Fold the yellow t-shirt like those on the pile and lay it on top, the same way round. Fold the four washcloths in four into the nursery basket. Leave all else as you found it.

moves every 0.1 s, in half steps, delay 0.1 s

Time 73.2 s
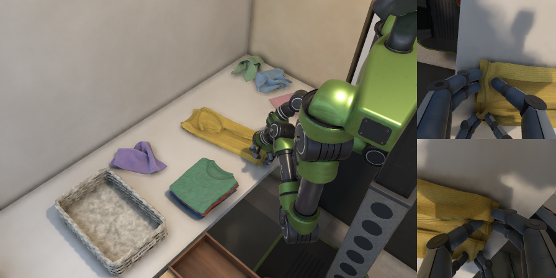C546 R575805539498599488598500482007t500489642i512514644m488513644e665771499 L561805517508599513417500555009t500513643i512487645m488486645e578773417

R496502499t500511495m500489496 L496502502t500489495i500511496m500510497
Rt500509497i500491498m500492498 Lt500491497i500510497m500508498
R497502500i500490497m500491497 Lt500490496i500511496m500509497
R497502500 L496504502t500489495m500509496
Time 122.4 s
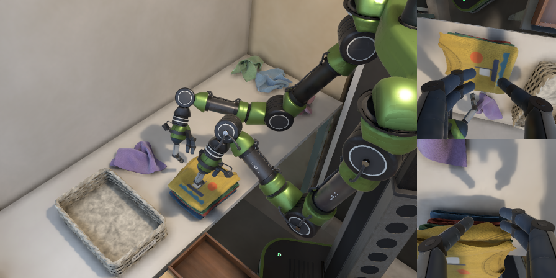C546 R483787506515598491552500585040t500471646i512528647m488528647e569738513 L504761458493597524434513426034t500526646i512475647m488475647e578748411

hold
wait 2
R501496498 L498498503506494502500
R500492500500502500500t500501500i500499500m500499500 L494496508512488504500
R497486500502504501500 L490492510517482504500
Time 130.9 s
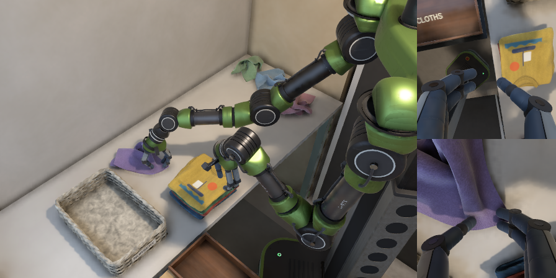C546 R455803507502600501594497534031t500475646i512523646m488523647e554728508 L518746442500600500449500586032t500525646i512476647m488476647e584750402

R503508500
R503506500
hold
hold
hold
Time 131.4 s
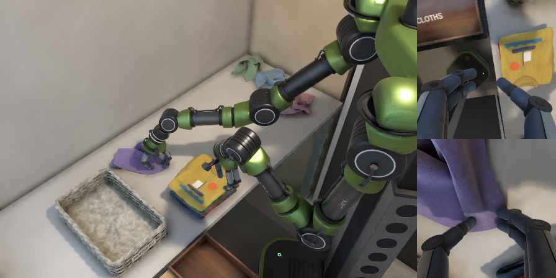C546 R454804507502600501594498534030t500476646i512523646m488523647e554727508 L518746442500600500449500586032t500525646i512476647m488476647e584750402

Rt500503499i500498499m500498499
Rt500507498i500495499m500495499
Rt500511497i500492498m500492498
Rt500510497i500492498m500492498
Rt500511496i500491497m500490497
Rt500506498i500494499m500494499
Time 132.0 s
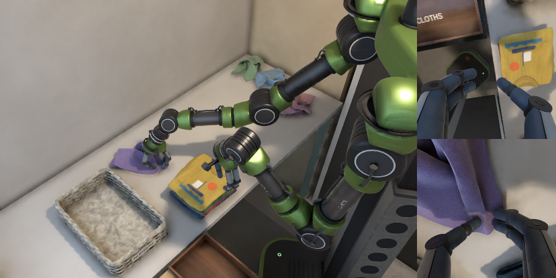C546 R454805507502600501594498534015t500485643i512517645m488517645e554727508 L518746442500600500449500586032t500525646i512476647m488476647e584750402

Rt500503500
Rt500499502i500499501
hold
Ri500500501m500500501
Rt500501500i500499500m500499500
hold
Rt500504499i500496499m500496499
Rt500505498i500495499m500495499
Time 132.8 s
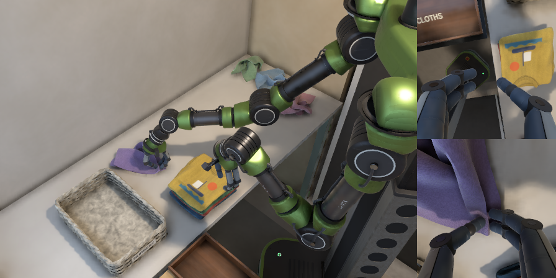C546 R455805507502600501594498534004t500490643i512512645m488511644e554727508 L518746442500600500449500586032t500525646i512476647m488476647e584750402

Rt500511495i500490497m500491497
Rt500512495i500490497m500490497
Rt500515493i500488495m500488495
Rt500514493
Rt500518490i500485493m500485493
hold
Rt500521487i500482491m500482491
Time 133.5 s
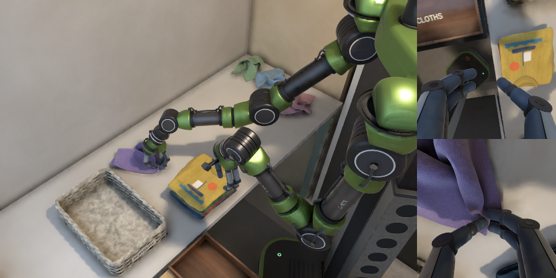C546 R455805507502600501594498534000t500493642i512508644m488507644e554727508 L518746442500600500449500586032t500525646i512476647m488476647e584750402

Rt500522486i500481491m500482491
hold
Rm500482491
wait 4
R502494501
R500486503
R500474503
R498460503
R498446503
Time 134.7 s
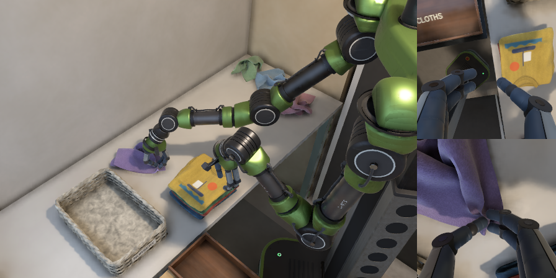C546 R454803507502600501594498534000t500493642i512508644m488507644e554728508 L518746442500600500449500586032t500525646i512476647m488476647e584750402

R497432505
R495422507499500502500
R496416509
R496410509499502502500
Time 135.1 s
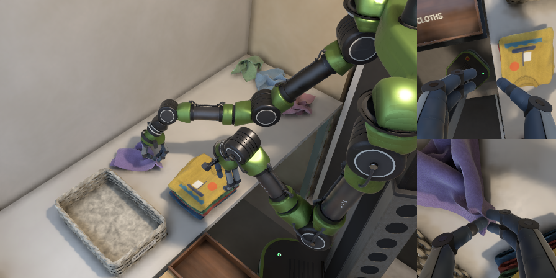C546 R454793508502600501594498534000t500493642i512508644m488507644e555729508 L518746442500600500449500586032t500525646i512476647m488476647e584750402

R496406509
R497406508
R499406509499502502500
R500410507
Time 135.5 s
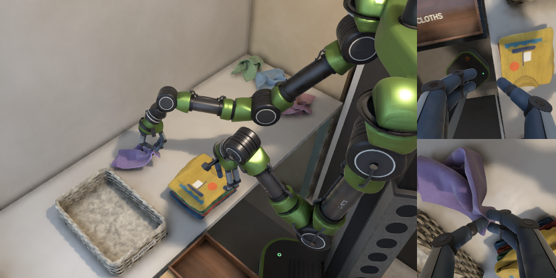C546 R453779509501600501594499533000t500493642i512508644m488507644e555729509 L518746442500600500449500586032t500525646i512476647m488476647e584750402

R500414507
R501420508499502502500
R505424511
R511424515499504504500
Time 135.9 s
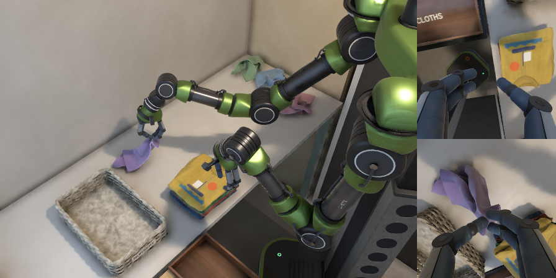C546 R452766511500600500595500532000t500493642i512508644m488507644e554728510 L518746442500600500449500586032t500525646i512476647m488476647e584750402

R515424520499504504500
R522424525499506504500
R525424530499506504500
R530426533498508506500
